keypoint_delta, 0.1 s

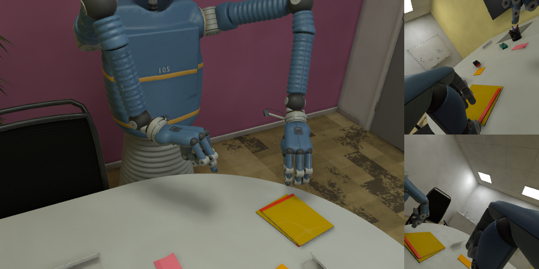R 61 827 1097, 56 76 -33, 66 -65 -38, 0, tips 37 69 129, 32 76 198, 11 70 120, -18 65 106. L 381 962 1234, -1 96 -28, 2 28 96, 47, tips 26 -38 198, 37 -111 200, 7 -111 199, -22 -112 194. Camera 1051, 2 53 85, 100 -3 0

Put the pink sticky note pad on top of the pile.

R500500500t500501500i499501500m500500499r500500500 L499497499501501508501501499t500500500i500500500m500500500r500500500
